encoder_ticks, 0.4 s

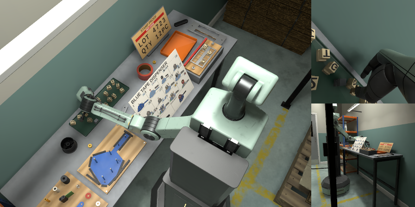R joints -102 43 57 -37 -70 15, 43 755 911, 46 -2 -89, 13 99 5, 15, tips 20 32 148, 21 80 151, 8 52 89, -13 49 79. Torso joints 650. Base. Camera -426 -34 2296, 40 29 -87, 55 -84 -2
882,2542,2693,1632,1253,2219,15,20,32,148,21,80,151,8,52,89,-13,49,79,650,0,0,2048

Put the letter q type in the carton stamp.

883,2538,2697,1634,1257,2219,14,20,33,148,20,80,151,8,53,89,-13,49,79,650,0,0,2048
